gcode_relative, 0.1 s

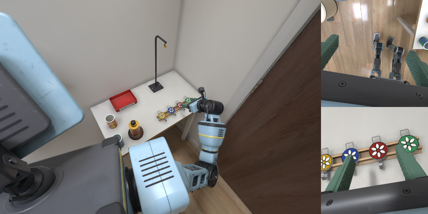R 454 -573 111, 74 19 -64, 25 -97 0, 66. L 493 252 490, 0 0 -100, 0 -100 0, 110. Base. Camera 8 -223 808, 54 -21 -81, -33 -94 2

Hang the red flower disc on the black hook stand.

T1 G91 G1 X2.5 Y-0.4 Z-4.5
